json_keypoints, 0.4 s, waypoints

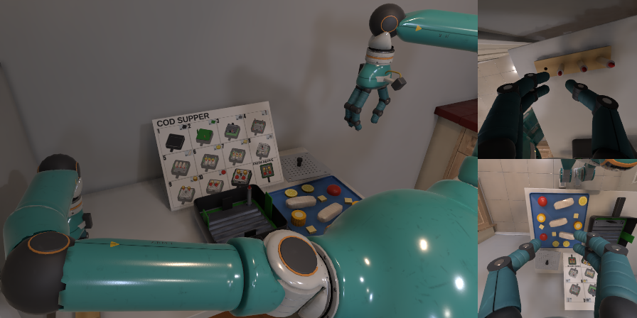R 321 -188 359, 0 0 -100, 0 100 0, 50, tips 0 -34 146, 12 33 147, -12 33 147. L 412 531 117, -9 8 -99, 93 -35 -11, 24, tips 0 21 145, 12 -20 147, -12 -20 146. Base. Camera -214 461 712, 75 -40 -52, -47 -88 0
{"right": {"points": [320.6, -188.2, 478.9, 320.6, -222.9, 358.8, 320.7, -153.1, 358.9], "thumb": [0.0, -34.2, 145.7], "index": [11.5, 32.8, 146.8], "middle": [-11.5, 32.8, 146.8]}, "left": {"points": [423.5, 521.7, 236.0, 433.0, 523.4, 114.3, 391.9, 538.8, 119.4], "thumb": [0.0, 21.2, 145.4], "index": [11.5, -20.0, 146.7], "middle": [-11.5, -20.1, 146.4]}, "base": [0.0, 0.0, 0.000]}

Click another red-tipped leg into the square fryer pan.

{"right": {"points": [320.6, -188.2, 478.8, 320.6, -223.1, 358.8, 320.6, -153.1, 358.9], "thumb": [0.0, -34.0, 145.7], "index": [11.5, 33.2, 146.9], "middle": [-11.5, 33.2, 146.9]}, "left": {"points": [424.7, 521.3, 197.4, 434.5, 523.2, 75.7, 392.8, 538.8, 80.9], "thumb": [0.0, 21.5, 145.5], "index": [11.5, -20.2, 146.9], "middle": [-11.5, -20.3, 146.3]}}
